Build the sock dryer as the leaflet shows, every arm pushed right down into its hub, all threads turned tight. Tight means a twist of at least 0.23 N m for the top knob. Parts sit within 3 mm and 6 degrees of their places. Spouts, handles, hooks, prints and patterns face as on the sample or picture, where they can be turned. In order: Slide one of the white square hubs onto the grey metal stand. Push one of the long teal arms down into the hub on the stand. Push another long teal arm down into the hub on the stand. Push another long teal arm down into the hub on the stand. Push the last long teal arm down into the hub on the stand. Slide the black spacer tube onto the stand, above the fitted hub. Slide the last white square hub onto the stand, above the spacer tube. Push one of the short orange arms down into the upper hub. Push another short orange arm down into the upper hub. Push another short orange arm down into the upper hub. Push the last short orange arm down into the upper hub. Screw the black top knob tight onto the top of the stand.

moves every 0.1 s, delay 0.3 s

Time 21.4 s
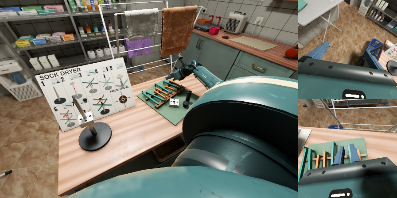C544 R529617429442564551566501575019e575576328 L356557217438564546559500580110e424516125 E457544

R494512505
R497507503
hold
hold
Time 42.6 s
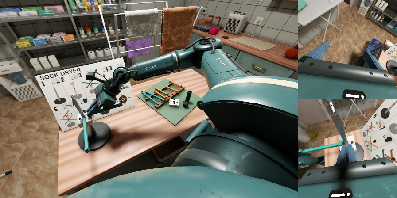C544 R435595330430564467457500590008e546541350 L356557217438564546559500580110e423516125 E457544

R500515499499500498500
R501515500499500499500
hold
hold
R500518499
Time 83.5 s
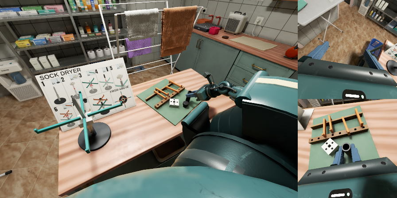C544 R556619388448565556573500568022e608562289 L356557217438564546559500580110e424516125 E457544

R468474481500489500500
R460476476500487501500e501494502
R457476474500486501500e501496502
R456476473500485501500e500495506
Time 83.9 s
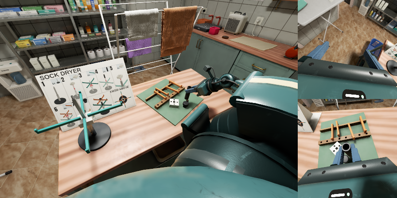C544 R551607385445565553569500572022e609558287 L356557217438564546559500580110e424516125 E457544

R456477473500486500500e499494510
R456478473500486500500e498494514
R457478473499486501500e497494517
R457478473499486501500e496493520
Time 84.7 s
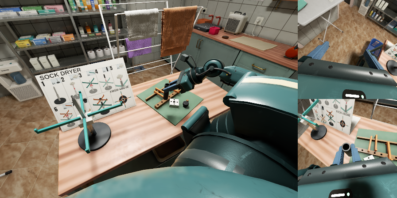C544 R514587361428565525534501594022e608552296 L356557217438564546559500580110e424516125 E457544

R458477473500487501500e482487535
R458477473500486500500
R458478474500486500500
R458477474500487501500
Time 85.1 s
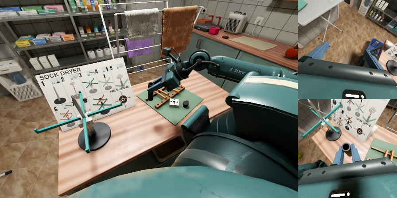C544 R495577349425565511514500599022e604548309 L356557217438564546559500580110e424516125 E457544

R458477474500487501500
R458477473500487500500
R459478474500487500500
R458477474500487501500e455473526
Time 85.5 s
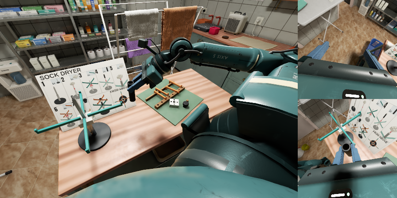C544 R477568337424565495494500600022e592539326 L356557217438564546559500580110e424516125 E457544

R458478475499487501500e454471521
R459479476500488501500
R465484481500490501500
R474489487500492500500
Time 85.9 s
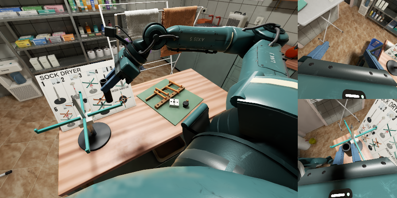C544 R459558325427565480474500596022e574528340 L356557217438564546559500580110e424516125 E457544

R486494494
hold
hold
hold
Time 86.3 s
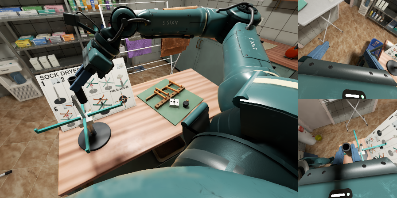C544 R443550317431565468458501591022e556519345 L356557217438564546559500580110e424516125 E457544

hold
hold
R494501505
R487502510
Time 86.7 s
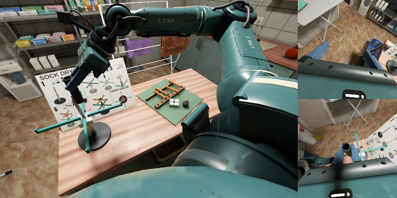C544 R442550316431565468458501591022e554519346 L356557217438564546559500580110e424516125 E457544

R480503515
R477504518
R479503516
R484502512
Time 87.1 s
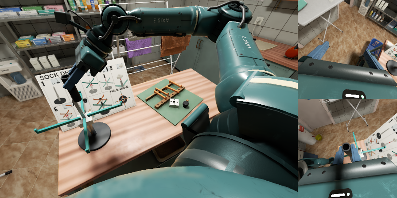C544 R438550319431565467458501591022e552519346 L356557217438564546559500580110e424516125 E457544

R490502508
R495504504
R499508501
R500512500
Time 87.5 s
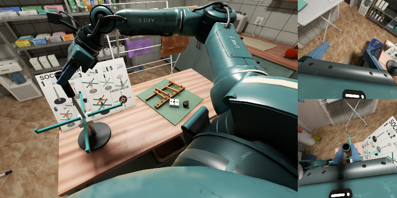C544 R430552325431565467458501591022e544520348 L356557217438564546559500580110e424516125 E457544

R500514500
R500513500e500500500
R501508500e500500500
hold
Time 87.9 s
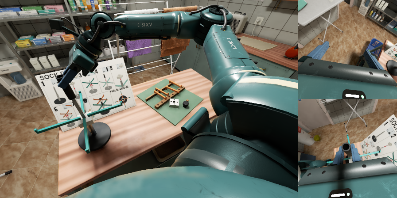C544 R429556326431565467458501591022e542521348 L356557217438564546559500580110e424516125 E457544

hold
R500513500
R500528500
R500537499
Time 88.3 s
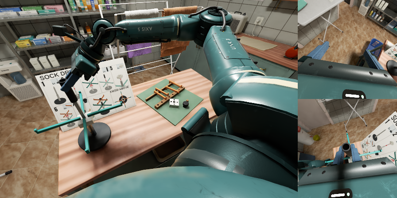C544 R429559326431565468458501591022e543522348 L356557217438564546559500580110e424516125 E457544

R501539499
R501538499
R501534499e495510501
R501525499e497507501
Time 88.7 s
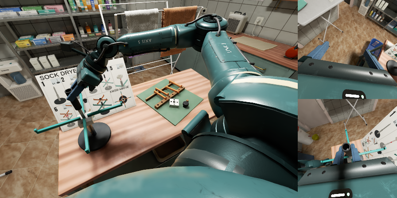C544 R429571326431565468458501591022e542526349 L356557217438564546559500580110e424516125 E457544

R501516499
R501507499
R501506499500499499500
hold
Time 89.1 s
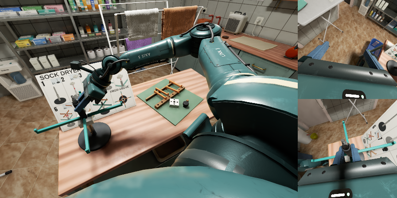C544 R429584326431564468458501591022e541531350 L356558217438564546559500580110e424516125 E457544

hold
R500503500
R500501500500500499515
R500500500
hold
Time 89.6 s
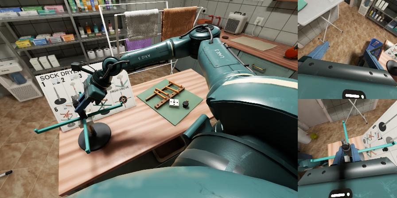C544 R429584326431564468458500591022e541532350 L356558217438564546559500580110e424516125 E457544

hold
hold
hold
R509489504500501500500
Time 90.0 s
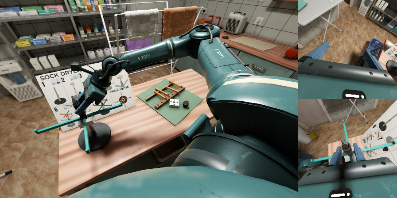C544 R429584326431565468458501591037e541532350 L356558217438564546559500580110e424516125 E457544

R519480509500502500535
R534485514500506500500
R546497519500509500500
R550506521499509501500
R550511521499508501500
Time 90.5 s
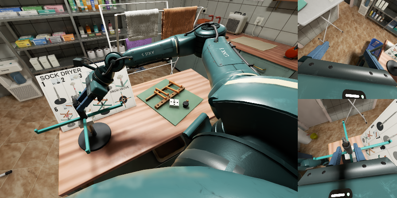C544 R433580328431565469459500591042e546530349 L356558217438564546559500580110e424516125 E457544

R549514520500507500500
R549516520500506499500
R549516521500506500500
R549517521500507500500
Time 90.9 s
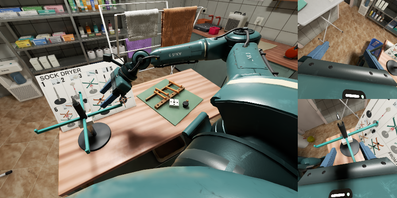C544 R454581337426564478472501596072e569534343 L356558217438564546560500580110e424516125 E457544

R548518521500507500500
R548519522500506500500e528508470
R548520522500506499500e523509472
R546519522500506499500e519509475
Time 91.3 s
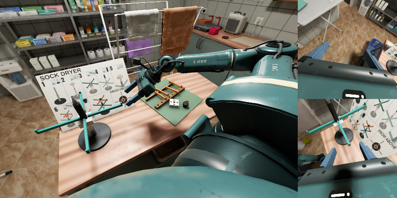C544 R476588346424564486482500598072e587538330 L356558217438564546560500580110e424516125 E457544

R546520522500506500500
R547521522500506500500
R547521522500506499500
R546522523500507499500
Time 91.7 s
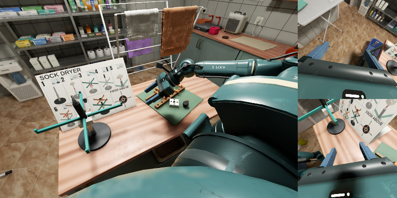C544 R497596356423564493491500600072e598541318 L356557217438564546559500580110e424516125 E457544

R545523522500507500500e505506490
R545523522500506500500e503508493
R544524523500507499500e501509496
R542525523500507499500
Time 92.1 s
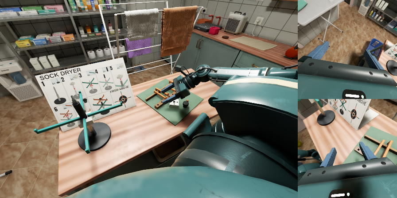C544 R517605366423564501501500600072e603543310 L356557217438564546559500580110e424516125 E457544

R532523519500506500500
R521519514500505499500e495498509
R511511508e496495508
Re498497504
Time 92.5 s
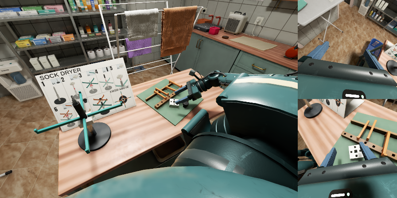C544 R537615376424564508511501599072e604547309 L356557217438564546559500580110e424516125 E457544

hold
R499500500
hold
R499501500
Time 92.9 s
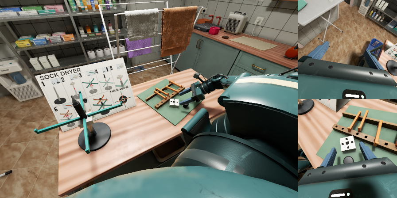C544 R543621380424564511516501599072e602547312 L356557217438564546559500580110e424516125 E457544

R494508501e496498506
R489515501501500500500e491496516
R488517502e488492519
R490517502
R492514502
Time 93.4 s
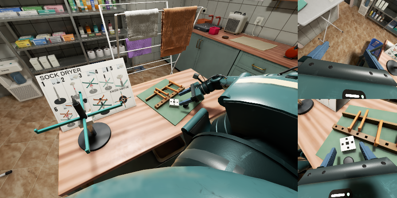C544 R541622380424564512516501599072e601546313 L356557217438564546559500580110e424516125 E457544

R493512501
R496508501
hold
hold
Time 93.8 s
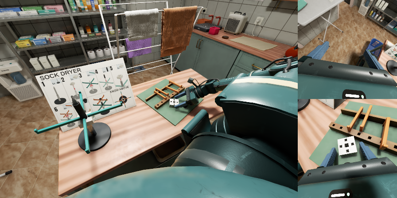C544 R536629381424564512516500599072e595543322 L356557217438564546559500580110e424516125 E457544

R500499499500500500472
hold
hold
hold
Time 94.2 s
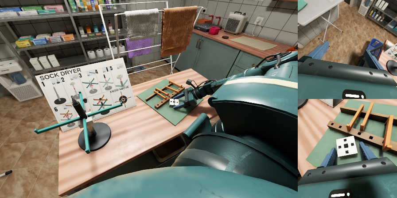C544 R535632381424564512516500599072e593542325 L356558217438564546559500580110e424516125 E457544

hold
hold
hold
hold
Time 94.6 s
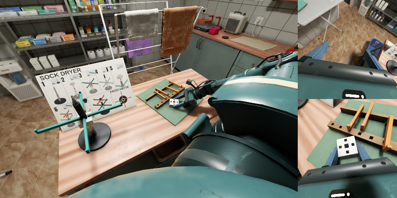C544 R535631381424564512516500599053e593542325 L356558217438564546559500580110e424516125 E457544

R498487499
R496473498e517498482
R491463492500499501500e518493479
R482458484500497501500
R473459479500496500500
R468465475500495500500
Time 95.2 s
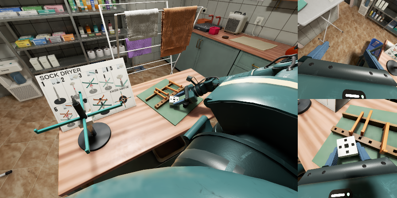C544 R534624380424564512516500599053e597542320 L356557217438564546559500580110e424516125 E457544

R464470473500494501500
R464473472500494501500
R463475471500494501500
R462476470500494501500
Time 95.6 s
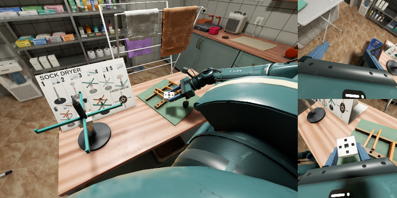C544 R522607370424565507509500600053e603537312 L356557217438564546559500580110e424516125 E457544

R461477471500494501500
R461478471499493501500e493502511
R460477471499493500500e491504514
R460476471500493500500
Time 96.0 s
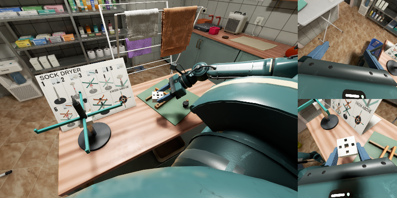C544 R506597357423564500500499600053e603534312 L356557217438564546559500580110e424516125 E457544

R460477471500493501500
R461477472500492501500
R461475473499492500500
R461474474499492500500
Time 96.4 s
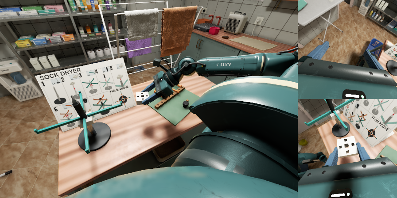C544 R489587344424564492489499599053e599535318 L356557217438564546559500580110e424516125 E457544

R461473474500492501500
R461472475500491501500
R461471477500490500500
R463471480500490500500e457497526
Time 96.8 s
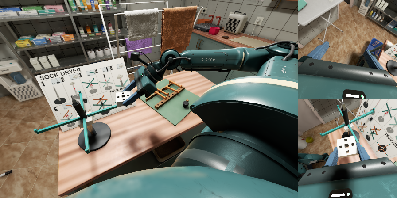C544 R472576332426564482477500597053e589538329 L356557217438564546559500580110e424516125 E457544

R469476484500491501500e462494519 Le500501500
R477484488500493501500
R488492493500496500500
hold
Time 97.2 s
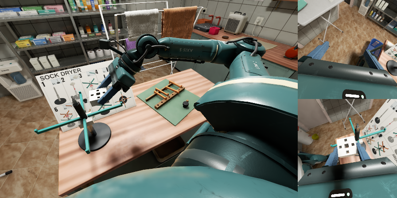C544 R455564322429565472463500593053e571540342 L356558217438564546559500580110e424516125 E457544

hold
R500500501499500501500
hold
R500500500500500500500
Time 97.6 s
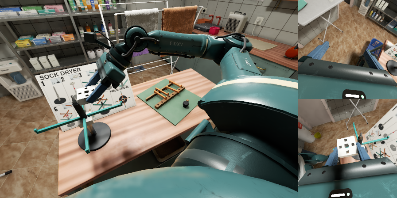C544 R451560320431565468458499591053e563538345 L356557217438564546559500580110e424516125 E457544

hold
R499500500
R490501504
R480503508
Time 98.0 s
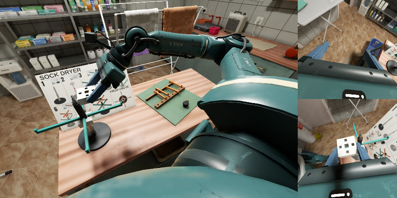C544 R451561320430564468458500591053e563538345 L356557217438564546559500580110e424516125 E457544

R471504511
R467504513
R470504512500500500500
R476504509
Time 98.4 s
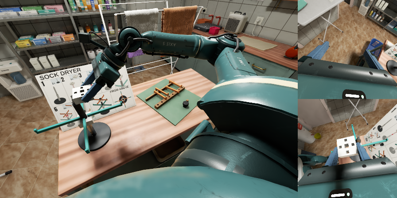C544 R445561322431564468458500591053e558538347 L356557217438564546559500580110e424516125 E457544

R485503506
R493504503
R498507501
R500511500
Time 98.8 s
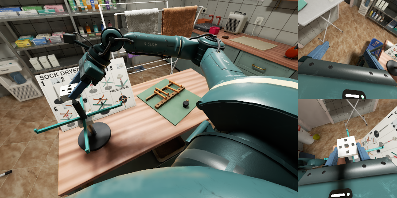C544 R433563327431564467457500591053e546540349 L356557217438564546559500580110e424516125 E457544

R500513500
R500513500500500499500
R501508500
R501503500
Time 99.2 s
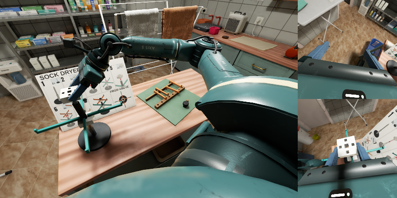C544 R431567327431564467458500591053e544541350 L356557217438564546559500580110e424516125 E457544

hold
hold
R501504500
R501509500
R501511500
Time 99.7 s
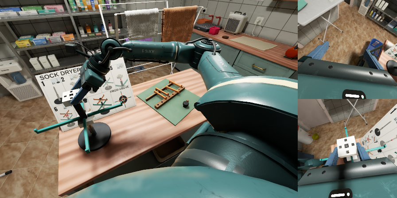C544 R431570327431565467458500591053e544542350 L356557217438564546559500580110e424516125 E457544

R501509500
R501505500
R501503500
hold
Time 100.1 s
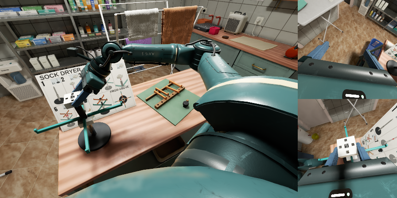C544 R431573327431565467458501591053e544544349 L356557217438564546559500580110e424516125 E457544

hold
R501501500
R501500500500500499514
hold
hold
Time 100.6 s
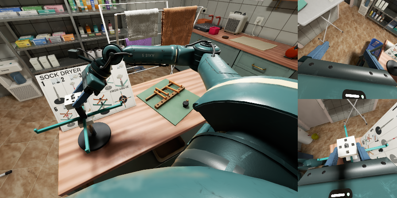C544 R431574327431564468458500591053e544544350 L356557217438564546559500580110e424516125 E457544

hold
hold
hold
R508489504e508491500
R516481509500502500500e518490498
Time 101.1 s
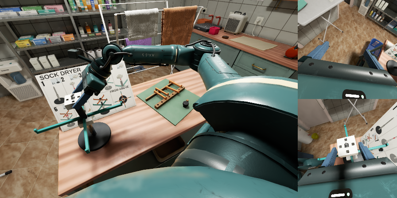C544 R431574327431565468458500591067e544544349 L356557217438564546559500580110e424516125 E457544

R524491517500509500500e530496495
R529508526500515500460e537497492
R533520531500517500460
R535522533500517500460
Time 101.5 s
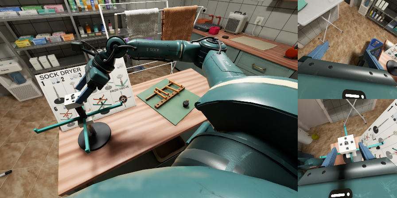C544 R436569330430565470461500592067e548542349 L356557217438564546559500580110e424517125 E457544

R536525533500516500463
R536525533500516500500
R536524533500516500500
R537524534500516500500
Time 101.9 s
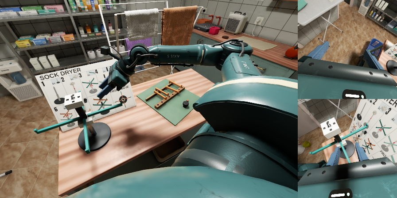C544 R451577344425565489485500599042e565542344 L356557217438564546559500580110e424516125 E457544

R538524534501516500500
R538524534501517500500
R538523534500517500500
R538522534500516499500
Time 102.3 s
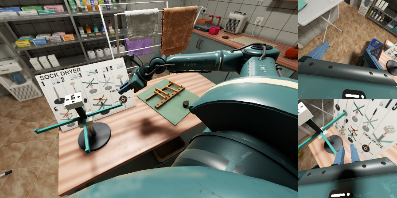C544 R467588359424564507510500600019e579542337 L356557217438564546559500580110e424516125 E457544

R539522534500516499500
R539521534500517500500
R539520534500517500500
R540521535501517500500
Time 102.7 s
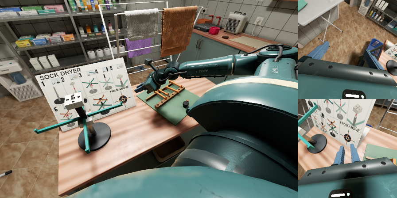C544 R483598374428565526534500594019e587540330 L356557217438564546559500580110e424516125 E457544

R540521535501518500500
R537520533500518500500
R528516527500515500500
R518513519500511500500
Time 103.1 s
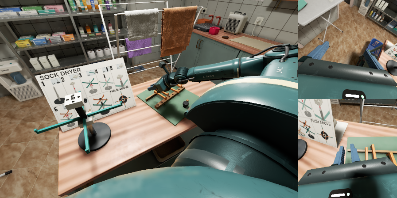C544 R501608389437564544558500582019e591539327 L356557217438564546559500580110e424516125 E457544

R508507510
R502502503
hold
hold
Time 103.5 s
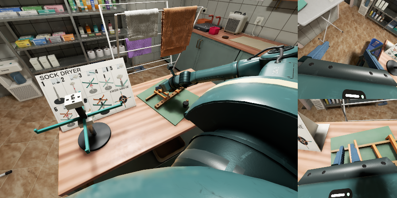C544 R511614400447564556572500569019e590539328 L356557217438564546559500580110e424516125 E457544

R496510503500501499500
R493520506
R492521507500501500500
R493517507
R493515507
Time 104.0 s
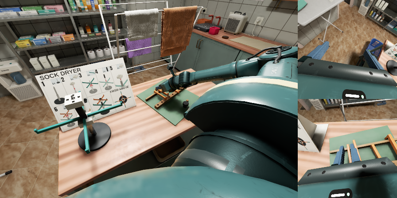C544 R511616401448564556573500568019e589541329 L356557217438564546559500580110e424516125 E457544

R494513506
R497508504
hold
hold
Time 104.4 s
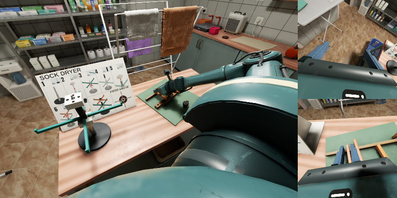C544 R508625404448564557574500568019e583545334 L356557217438564546559500580110e424516125 E457544

R500499500500500500481
hold
hold
hold
